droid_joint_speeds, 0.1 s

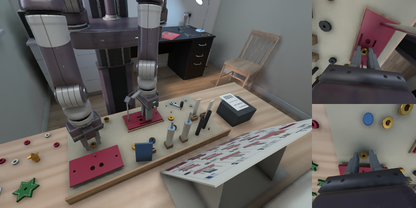R joints 7 56 26 84 1 13 -23, 447 -236 32, 0 1 -100, -25 97 0, 31. L joints -29 53 28 85 -1 14 129, 403 2 44, 0 0 -100, -99 -16 0, 21. Torso joints 864. Base. Camera 815 -184 497, -67 37 -65, 44 90 5

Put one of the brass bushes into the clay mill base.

[0.00, 0.00, 0.00, 0.00, 0.00, 0.00, 0.00, 0.67, 0.00, 0.00, 0.00, 0.00, 0.00, 0.00, 0.00, 0.99, 0.000, 0.000, 0.000, 0.00]
